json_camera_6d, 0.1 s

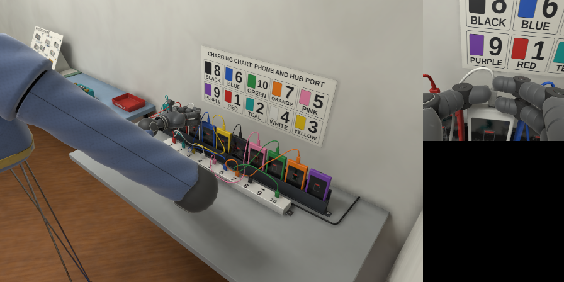R -75 -129 1351, 62 -31 72, 78 33 -53, 3, tips 0 -15 158, 15 8 161, -15 13 160. Base. Camera 1661, 1 -84 -54
{"arm": {"position": [-0.075, -0.129, 1.351], "rotation": [0.075, -0.894, -0.441, 0.781, 0.328, -0.532], "gripper": 0.003, "thumb": [0.000, -0.015, 0.158], "index": [0.015, 0.008, 0.161], "middle": [-0.015, 0.013, 0.160]}, "base": [0.000, 0.000, 0.000]}

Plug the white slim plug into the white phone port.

{"arm": {"position": [-0.075, -0.129, 1.351], "rotation": [0.074, -0.894, -0.442, 0.781, 0.327, -0.531], "gripper": 0.000, "thumb": [0.000, -0.004, 0.152], "index": [0.015, -0.002, 0.155], "middle": [-0.015, 0.004, 0.155]}, "base": [0.000, 0.000, 0.000]}
